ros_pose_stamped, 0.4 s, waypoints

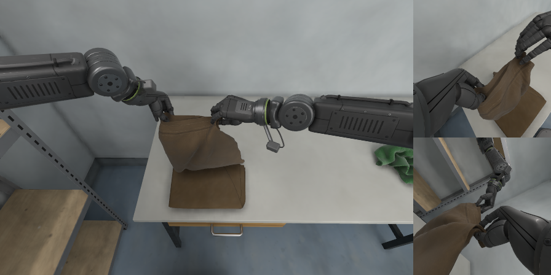R 509 -32 1142, 43 43 -80, 6 86 50, 0, tips 14 37 103, 19 51 106, 0 47 106, -10 41 102, -23 42 92. L 508 106 1142, -25 -29 -93, -95 26 17, 0, tips 9 -43 100, 18 -49 106, 1 -51 106, -10 -44 103, -24 -44 92. Base. Head 0 49. Camera 133 0 1504, 66 0 -75, 0 -100 0
right_pose: {position: {x: 0.5086, y: -0.0318, z: 1.1420}, orientation: {x: 0.087, y: 0.943, z: 0.246, w: 0.204}}
right_gripper: {position: 0.0000}
right_thumb: {thumb_x: 0.0141, thumb_y: 0.0366, thumb_z: 0.1028}
right_index: {index_x: 0.0189, index_y: 0.0509, index_z: 0.1062}
right_middle: {middle_x: -0.0001, middle_y: 0.0475, middle_z: 0.1060}
right_ring: {ring_x: -0.0105, ring_y: 0.0411, ring_z: 0.1021}
right_little: {little_x: -0.0229, little_y: 0.0424, little_z: 0.0919}
left_pose: {position: {x: 0.5082, y: 0.1065, z: 1.1416}, orientation: {x: 0.606, y: -0.772, z: 0.038, w: 0.189}}
left_gripper: {position: 0.0000}
left_thumb: {thumb_x: 0.0090, thumb_y: -0.0429, thumb_z: 0.0998}
left_index: {index_x: 0.0180, index_y: -0.0492, index_z: 0.1055}
left_middle: {middle_x: 0.0007, middle_y: -0.0513, middle_z: 0.1061}
left_ring: {ring_x: -0.0104, ring_y: -0.0438, ring_z: 0.1028}
left_little: {little_x: -0.0236, little_y: -0.0438, little_z: 0.0917}
base: {forward: 0.0000, left: 0.0000, turn_left: 0.000}
head: {pan: 0.000, tilt: 0.850}

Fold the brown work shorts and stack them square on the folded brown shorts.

right_pose: {position: {x: 0.4904, y: -0.0321, z: 1.1327}, orientation: {x: 0.091, y: 0.946, z: 0.248, w: 0.189}}
right_thumb: {thumb_x: 0.0195, thumb_y: 0.0710, thumb_z: 0.0790}
right_index: {index_x: 0.0162, index_y: 0.0252, index_z: 0.0937}
right_middle: {middle_x: 0.0039, middle_y: 0.0338, middle_z: 0.0991}
right_ring: {ring_x: -0.0110, ring_y: 0.0411, ring_z: 0.1022}
right_little: {little_x: -0.0228, little_y: 0.0424, little_z: 0.0919}
left_pose: {position: {x: 0.4901, y: 0.1067, z: 1.1322}, orientation: {x: 0.602, y: -0.773, z: 0.027, w: 0.197}}
left_thumb: {thumb_x: 0.0176, thumb_y: -0.0700, thumb_z: 0.0805}
left_index: {index_x: 0.0165, index_y: -0.0251, index_z: 0.0934}
left_middle: {middle_x: 0.0036, middle_y: -0.0369, middle_z: 0.0989}
left_ring: {ring_x: -0.0102, ring_y: -0.0427, ring_z: 0.1024}
left_little: {little_x: -0.0235, little_y: -0.0438, little_z: 0.0917}
base: {forward: 0.0001, left: -0.0002, turn_left: 0.000}
